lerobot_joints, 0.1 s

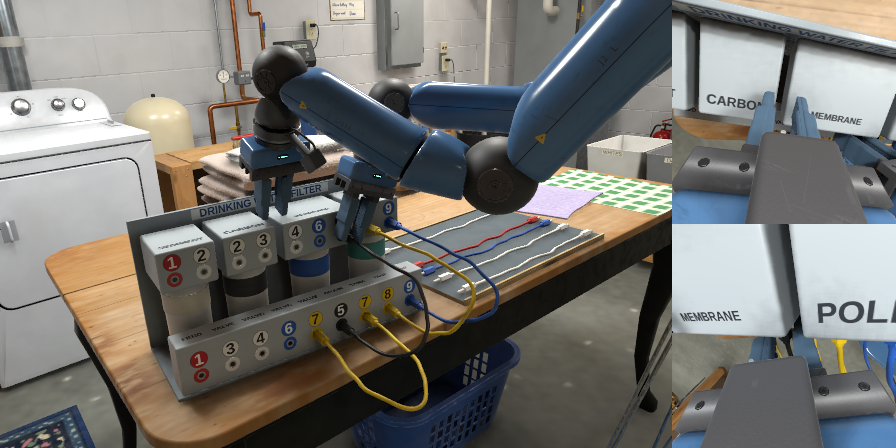R joints -45 47 50 5 -77 62, 550 286 174, 18 30 -94, -26 -90 -34, 22. L joints 22 31 90 13 -105 -33, 625 387 233, 33 -10 -94, -28 -96 1, 22. Torso joints 698. Base. Camera -10 909 485, 65 -68 -33, -74 -67 -5
{"right_j1.pos": -45.4, "right_j2.pos": 47.0, "right_j3.pos": 49.9, "right_j4.pos": 4.6, "right_j5.pos": -76.8, "right_j6.pos": 62.1, "right_grip.pos": 24, "left_j1.pos": 22.4, "left_j2.pos": 31.1, "left_j3.pos": 90.1, "left_j4.pos": 13.2, "left_j5.pos": -105.1, "left_j6.pos": -33.3, "left_grip.pos": 24, "t1.pos": 697.9, "forward.pos": 0.0, "left.pos": 0.0, "turn_left.pos": 0.0}

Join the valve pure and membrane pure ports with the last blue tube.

{"right_j1.pos": -46.8, "right_j2.pos": 43.5, "right_j3.pos": 60.1, "right_j4.pos": 0.5, "right_j5.pos": -81.2, "right_j6.pos": 64.6, "right_grip.pos": 24, "left_j1.pos": 23.3, "left_j2.pos": 30.1, "left_j3.pos": 91.5, "left_j4.pos": 14.7, "left_j5.pos": -103.8, "left_j6.pos": -33.7, "left_grip.pos": 24, "t1.pos": 698.0, "forward.pos": -0.1, "left.pos": -0.2, "turn_left.pos": 0.0}
